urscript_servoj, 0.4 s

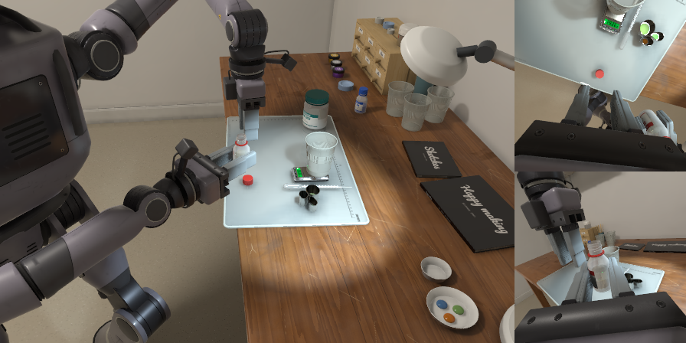R joints 55 -14 -81 74 -148 5 21, 358 332 149, 14 99 1, 99 -14 -1, 29. L joints 14 114 -14 125 -70 78 78, 303 415 147, 0 0 -100, 78 -62 0, 36. Torso joints 272. Camera 791 -167 606, -50 63 -60, 78 62 0
servoj([0.9517, -0.2516, -1.4217, 1.2914, -2.5897, 0.0920, 0.3683]) # right
rq_move(177) # right
servoj([0.2364, 1.9877, -0.2425, 2.1758, -1.2290, 1.3546, 1.3699]) # left
rq_move(157) # left
set_torso([0.272])

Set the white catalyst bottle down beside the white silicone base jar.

rq_move(253) # right
servoj([-0.0210, 2.0698, 0.2238, 2.0649, -1.0402, 1.5008, 0.9448]) # left
